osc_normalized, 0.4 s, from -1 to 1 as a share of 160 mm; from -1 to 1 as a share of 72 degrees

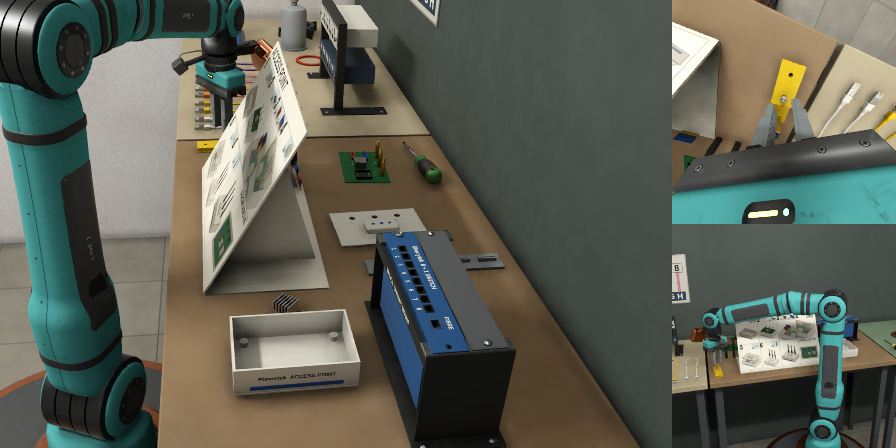R -79 513 59, 0 0 -100, -96 27 0, 22. Base. Camera 847 -574 660, -43 74 -51, 85 53 5

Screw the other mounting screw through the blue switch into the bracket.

[-0.003, 0.002, -0.120, 0.000, 0.000, 0.000, 0.60, 0.000, 0.000, 0.000]
